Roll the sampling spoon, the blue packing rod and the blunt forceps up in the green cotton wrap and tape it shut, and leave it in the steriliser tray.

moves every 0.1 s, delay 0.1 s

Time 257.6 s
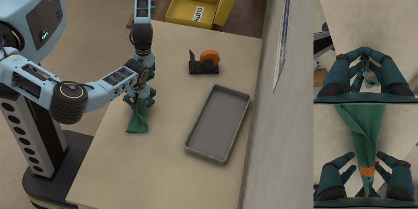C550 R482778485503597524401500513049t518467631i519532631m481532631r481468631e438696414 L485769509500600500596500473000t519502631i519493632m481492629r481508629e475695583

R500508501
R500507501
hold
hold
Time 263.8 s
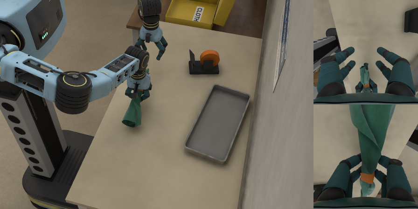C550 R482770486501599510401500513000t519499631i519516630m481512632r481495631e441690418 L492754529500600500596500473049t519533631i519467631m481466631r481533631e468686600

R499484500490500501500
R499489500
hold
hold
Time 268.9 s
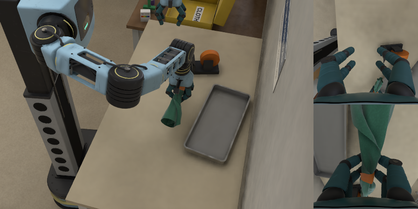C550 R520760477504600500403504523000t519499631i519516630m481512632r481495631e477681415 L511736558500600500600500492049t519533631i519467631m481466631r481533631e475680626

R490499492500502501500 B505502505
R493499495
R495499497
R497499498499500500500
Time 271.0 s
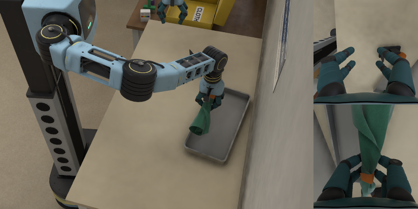C550 R550764468507600497405507531000t519499631i519516630m481512632r481495631e486686427 L512736559500600500600500493049t519533631i519467631m481466631r481533631e476680627

R517526495500501498500
R507531497
R502532498
R499529499
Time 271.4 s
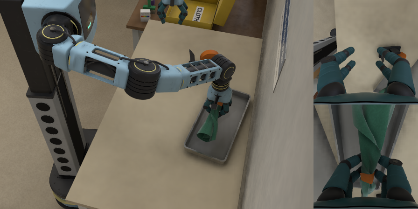C550 R555773467507600497406508532000t519499631i519516630m481512632r481495631e487692432 L512736559500600500600500493049t519533631i519467631m481466631r481533631e476680627

R499523499
R499518500
R499515500
hold
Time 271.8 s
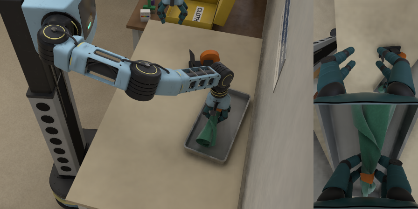C550 R555779467508600497406508532000t519499631i519516630m481512632r481495631e487695434 L512736559500600500600500493049t519533631i519467631m481466631r481533631e476680627

hold
R498501500
hold
hold
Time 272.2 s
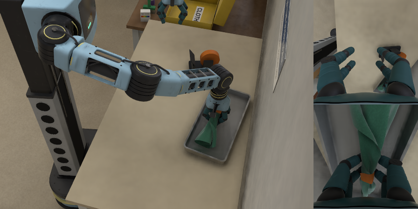C550 R555781467508600497406509532000t519499631i519516630m481512632r481495631e487696435 L512736559500600500600500493049t519533631i519467631m481466631r481533631e476680627

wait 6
R499499499t500511494i500483493m500479490r500517490
R501500499t500502498i500488497m500487495r500508495
R502500498t500491500i500495500m500498499r500496499
R502500498t500489501i500497501m500501500r500493500
R502500498t500486500i500503501m500506500r500489500
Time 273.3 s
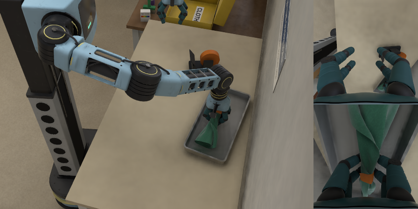C550 R555781467508600497406509532002t519496631i519513631m481511631r481493631e487697436 L512736559500600500600500493049t519533631i519467631m481466631r481533631e476680627

R503500498t500490500i500503500m500505500
R503500498t500489499i500507500m500506500r500492500
R503500498t500491499i500508500m500506500r500495500
Ri500509500m500507500r500496500
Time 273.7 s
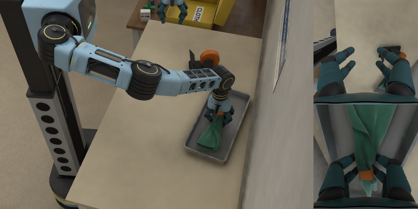C550 R556781466508600497406508532020t519481631i519516631m481516631r481483631e488697437 L512736559500600500600500493049t519533631i519467631m481466631r481533631e476680627

Rt500497501i500510500m500509500r500495500
Rt500500501i500509500m500509500
R499500499t500498501i500511500m500510500r500494500
Ri500509499m500509499
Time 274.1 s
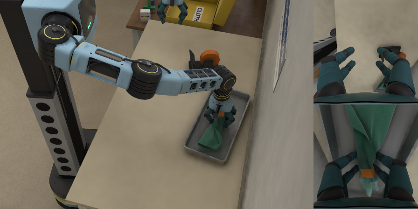C550 R557781466508600497406509532036t519475631i519526631m481525631r481477631e488697438 L512736559500600500600500493049t519533631i519467631m481466631r481533631e476680627

R500501499t500496500i500509499m500510499r500494500
Rr500496500
R500500500t500495500i500507500m500508500r500495500
hold
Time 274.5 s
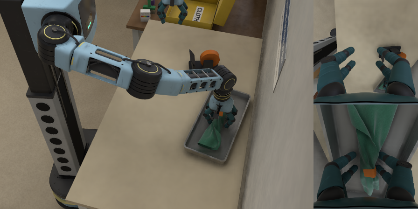C550 R558781466508600497406509532047t519471631i519534630m481533630r481471631e488698438 L512736559500600500600500493049t519533631i519467631m481466631r481533631e476680627

R499500499t500495500i500507501m500508501r500494500
R499500499
R499499499t500496500i500506501m500507501r500495500
R499495499i500504500m500505500
